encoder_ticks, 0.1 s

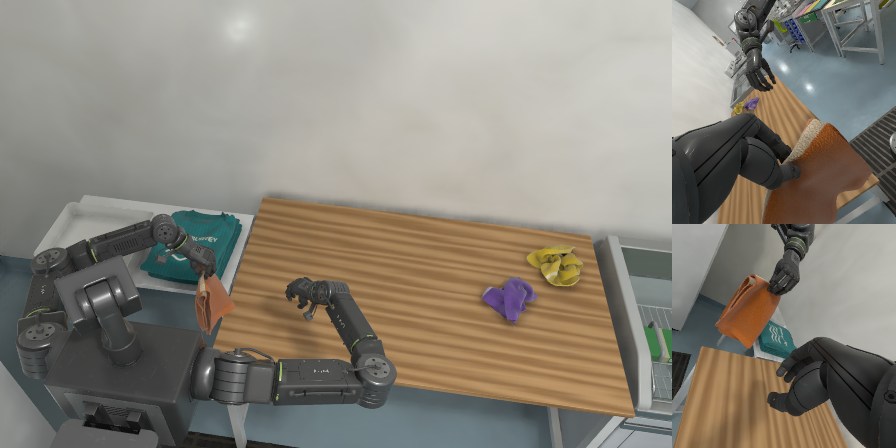R joints 38 76 -51 110 -76 39 141, 473 -265 313, 12 18 -98, 56 80 21, 22, tips 13 22 104, 18 57 105, 3 57 105, -10 57 102, -24 59 92. L joints 73 32 -77 91 97 -62 -37, 508 13 336, 0 -2 -100, 0 100 -2, 4, tips 14 -24 105, 18 -40 105, 7 -41 105, -10 -39 103, -23 -40 92. Torso joints 911. Base. Camera -478 -473 1651, 69 7 -72, 14 -99 3
2486,2913,1463,3305,1181,2497,3658,22,13,22,104,18,57,105,3,57,105,-10,57,102,-24,59,92,2876,2409,1171,3087,3155,1344,1624,4,14,-24,105,18,-40,105,7,-41,105,-10,-39,103,-23,-40,92,911,0,0,2048

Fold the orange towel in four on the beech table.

2486,2913,1463,3305,1180,2497,3659,23,13,22,104,18,57,105,3,58,105,-10,57,102,-24,60,92,2876,2409,1171,3087,3155,1344,1624,0,17,-59,88,15,-22,95,5,-32,100,-10,-39,102,-23,-39,92,911,9,59,2048
